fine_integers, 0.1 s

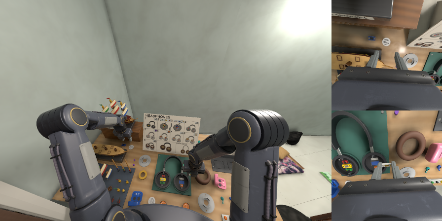R 350 -107 91, 0 -1 -100, 1 -100 1, 27. L 515 354 135, 13 -1 -99, -1 -100 1, 46. Base. Camera 58 12 808, 77 9 -63, 12 -99 0
35044,-10660,9117,31349,125,-2,2708,51488,35379,13472,31281,-99,1977,4607,0,0,0

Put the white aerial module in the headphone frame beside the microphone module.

34618,-6407,7150,31426,0,-30,2308,54084,40327,12019,31355,-104,2098,4607,-4,-7,0
